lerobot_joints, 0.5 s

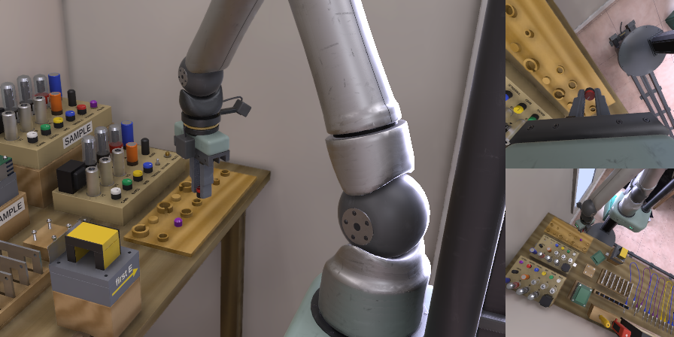R joints 25 23 -6 121 4 37 85, 405 -220 88, 0 0 -100, -87 50 0, 18. Torso joints 490. Camera -54 745 660, 31 -84 -44, -93 -36 3
{"j1.pos": 25.5, "j2.pos": 22.5, "j3.pos": -6.4, "j4.pos": 120.9, "j5.pos": 4.0, "j6.pos": 36.6, "j7.pos": 85.3, "grip.pos": 16, "t1.pos": 490.4}

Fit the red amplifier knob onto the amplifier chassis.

{"j1.pos": 34.3, "j2.pos": 28.0, "j3.pos": 3.0, "j4.pos": 108.4, "j5.pos": -2.4, "j6.pos": 43.7, "j7.pos": 45.4, "grip.pos": 0, "t1.pos": 490.4}
